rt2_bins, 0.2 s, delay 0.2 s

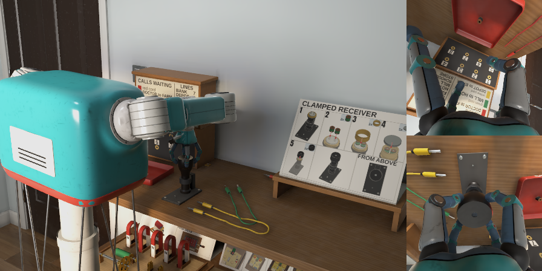R 489 -26 136, -1 1 -100, 69 73 0, 53, tips 0 -33 122, 34 0 122, 0 34 122, -33 0 122. L 473 248 202, 66 -4 -75, -70 31 -64, 60, tips 0 37 123, 95 0 110, 0 -37 123, -95 0 110. Base. Camera -809 -1094 800, 76 57 -32, 61 -79 1

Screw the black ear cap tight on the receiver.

0 128 128 128 126 129 37 177 128 127 129 130 128 129 128 130 130 127 128 129 128 128 128 128 128 128 133 128 128 128 128 128 128 128 128 128 128 128 128 128 128 128
